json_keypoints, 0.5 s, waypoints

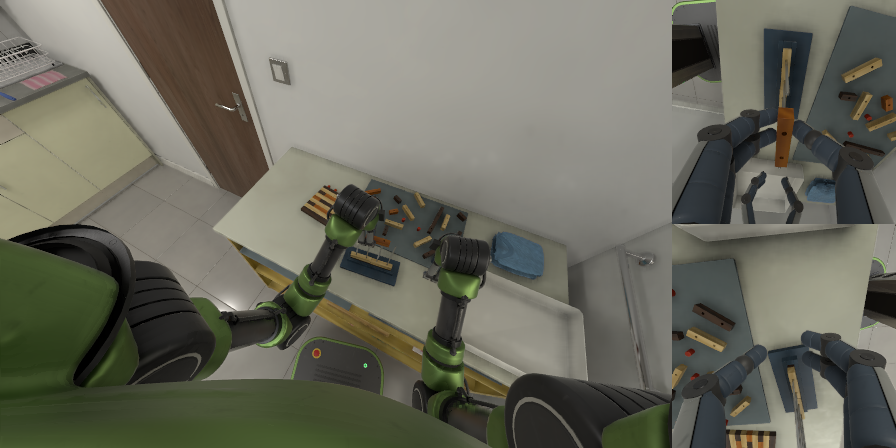R 418 -219 155, 0 0 -100, -97 26 0, 34, tips 0 -26 146, 12 25 147, -12 25 147. L 455 -18 207, -2 -18 -98, 99 -15 1, 12, tips 0 15 145, 12 -14 147, -12 -13 147. Base. Camera 101 14 801, 53 11 -84, 21 -98 0
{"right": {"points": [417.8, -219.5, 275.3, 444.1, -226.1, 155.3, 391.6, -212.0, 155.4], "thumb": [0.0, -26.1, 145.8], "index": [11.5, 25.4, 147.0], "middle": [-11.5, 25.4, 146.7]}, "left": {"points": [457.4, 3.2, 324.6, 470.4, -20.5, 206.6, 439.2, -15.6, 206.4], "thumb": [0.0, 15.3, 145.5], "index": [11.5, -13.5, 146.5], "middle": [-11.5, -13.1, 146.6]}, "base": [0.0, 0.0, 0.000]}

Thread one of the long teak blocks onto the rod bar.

{"right": {"points": [417.5, -218.8, 274.8, 443.8, -225.4, 154.8, 391.2, -211.2, 154.9], "index": [11.5, 25.8, 147.0], "middle": [-11.5, 25.2, 146.6]}, "left": {"points": [461.7, 35.6, 273.6, 464.7, -19.6, 166.7, 444.9, -16.6, 166.4], "thumb": [0.0, 10.3, 144.3], "index": [11.5, -9.2, 145.6], "middle": [-11.5, -8.7, 145.0]}, "base": [-0.1, 0.0, -0.001]}
